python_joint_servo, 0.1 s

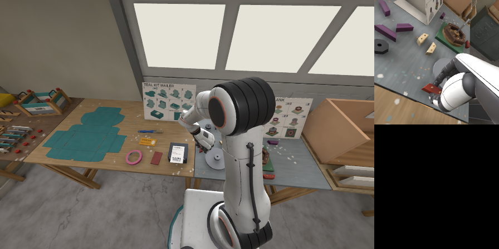R joints -26 24 120 -47 65 125, 477 104 47, 1 14 -99, -9 -99 -14, 6, tips 21 47 175, 24 85 177, 8 62 97, -14 57 86, -30 58 77. Torso joints 576. Base. Camera 18 164 799, 65 6 -76, 9 -100 0
arm.servo_j([-0.458, 0.414, 2.102, -0.828, 1.137, 2.185])
arm.gripper.move(0.006)
arm.move_thumb(0.021, 0.047, 0.175)
arm.move_index(0.024, 0.085, 0.177)
arm.move_middle(0.008, 0.062, 0.097)
arm.move_ring(-0.014, 0.057, 0.086)
arm.move_little(-0.030, 0.058, 0.077)
torso.move(0.576)
base.move(0.000, 0.000, 0.000)

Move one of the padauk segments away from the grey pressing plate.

arm.servo_j([-0.370, 0.515, 1.902, -0.825, 1.318, 2.149])
arm.gripper.move(0.000)
arm.move_thumb(0.023, 0.058, 0.172)
arm.move_index(0.025, 0.074, 0.173)
arm.move_middle(0.009, 0.062, 0.093)
arm.move_ring(-0.014, 0.058, 0.082)
arm.move_little(-0.030, 0.059, 0.074)
